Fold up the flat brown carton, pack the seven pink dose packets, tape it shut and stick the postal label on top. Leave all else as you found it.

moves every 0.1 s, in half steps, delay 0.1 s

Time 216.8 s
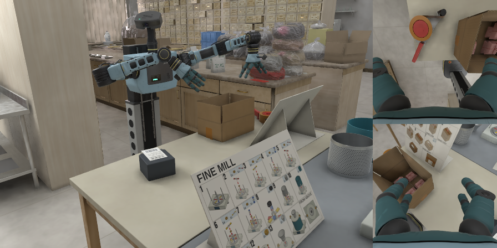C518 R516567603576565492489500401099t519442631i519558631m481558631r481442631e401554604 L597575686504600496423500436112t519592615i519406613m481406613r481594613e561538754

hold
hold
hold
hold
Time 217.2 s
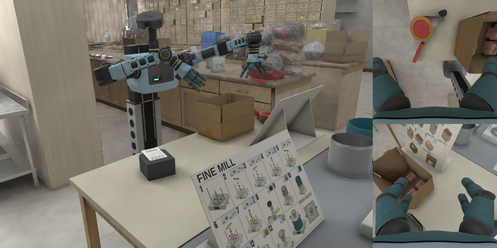C518 R516567604576564492489500401099t519442631i519558631m481558631r481442631e401554605 L597575686504600496423500436112t519592615i519406613m481406613r481594613e561538755

hold
hold
hold
hold
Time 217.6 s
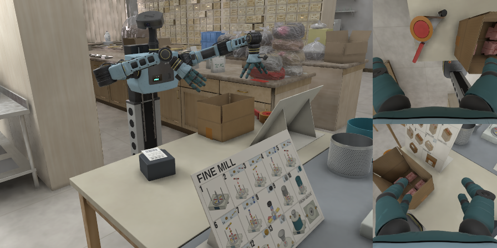C518 R516567603576564492489500401099t519442631i519558631m481558631r481442631e401554605 L598575686504600496423500436112t519592615i519406613m481406613r481594613e561538755

R498504501 L498504501
R498518501e502520499 L498518501e501518496
R498538501e502536499 L498538501e501536496
R498556501e502552499 L499556503e501552497
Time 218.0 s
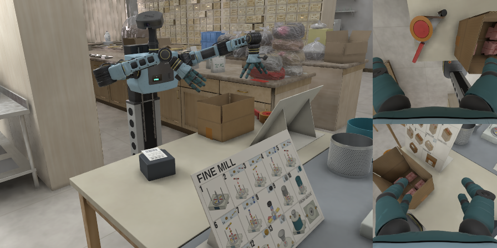C518 R516568603576564492489500401099t519442631i519558631m481558631r481442631e401554605 L598576686504600496423500436112t519592615i519406613m481406613r481594613e561538755

R498562501e502558499 L499562503e501558497
R499560503e502558499 L498560501e501558497
R499552503e502554499 L496552501e501554496
R497538503e504548501 L496536501e498548494
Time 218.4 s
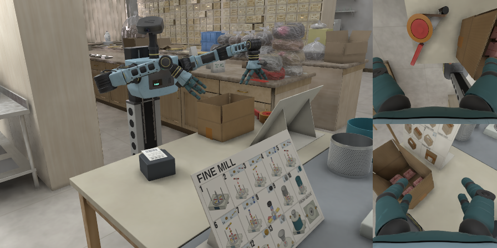C518 R516578603576564492489500401099t519442631i519558631m481558631r481442631e400563605 L598585686504600496423500436112t519592615i519406613m481406613r481594613e561547755

hold
hold
R498500501
hold
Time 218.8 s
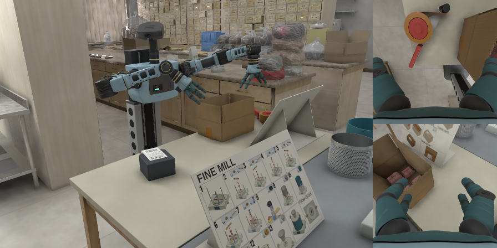C518 R516582604576564492489500401099t519442631i519558631m481558631r481442631e401569605 L598590686504600496423500436112t519592615i519406613m481406613r481594613e561553755

hold
R501528508 L494528502
R505554515 L488554502
R514568525 L478570497
R523564532 L471566489
